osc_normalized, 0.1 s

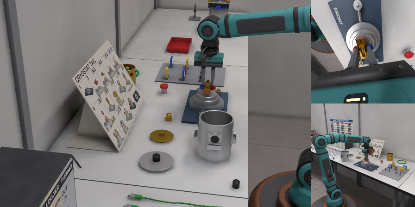R 453 -245 111, -1 0 -100, 94 -35 -1, 23. Camera 953 1374 827, -16 -89 -44, -99 17 1

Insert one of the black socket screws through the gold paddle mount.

[-0.002, -0.006, 0.056, 0.000, 0.000, 0.000, 0.58]
